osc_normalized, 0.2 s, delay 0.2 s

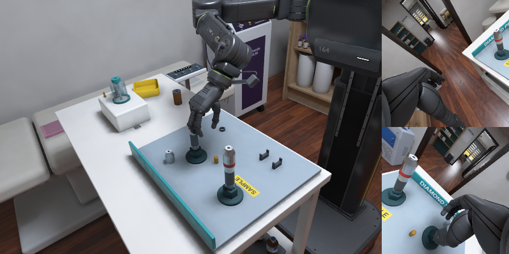R 573 -84 128, 5 -2 -100, 100 0 5, 36, tips 12 15 104, 21 63 105, 5 63 105, -8 34 51, -18 34 46. L 482 302 245, 0 0 -100, -100 0 0, 81, tips 13 10 103, 18 -89 104, 3 -89 105, -11 -90 102, -24 -88 86. Base. Camera 898 385 540, -42 -70 -58, -82 57 -10

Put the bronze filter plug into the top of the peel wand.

[-0.001, 0.003, -0.069, 0.005, -0.005, -0.068, 0.09, 0.000, 0.000, 0.000, 0.000, 0.000, 0.000, 0.000, 0.000, 0.000, 0.000, 0.000, 0.000, -0.002, 0.001, 0.007, 0.000, 0.000, 0.000, 0.000, 0.000, 0.000, -1.00, 0.000, 0.000, 0.000, 0.000, 0.000, 0.000, 0.000, 0.000, 0.000, 0.000, 0.000, 0.000, 0.000, 0.000, 0.000, 0.000, 0.000, 0.000]
